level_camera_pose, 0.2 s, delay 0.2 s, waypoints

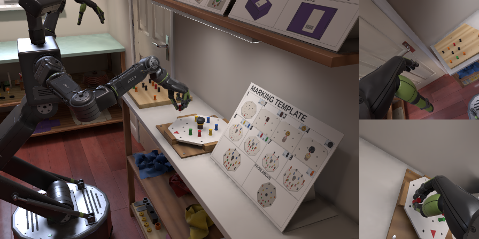R -1 595 1396, 8 100 0, 98 -8 18, 4, tips 15 37 124, 24 57 125, 6 56 125, -10 43 56, -22 42 51. L -446 342 1885, 0 100 0, -92 0 -38, 96, tips 15 12 123, 21 -106 124, 4 -106 125, -13 -107 122, -28 -104 102. Base. Camera 685, 0 42 91, 100 0 0
R500649599508600500598492518004t500500500i500500500m500500500r500500500l500500500 L388585721500600500408500462096t500500500i500500500m500500500r500500500l500500500 B500500500

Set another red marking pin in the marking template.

R507652588508600500599492513000t502514495i498493497m500494497
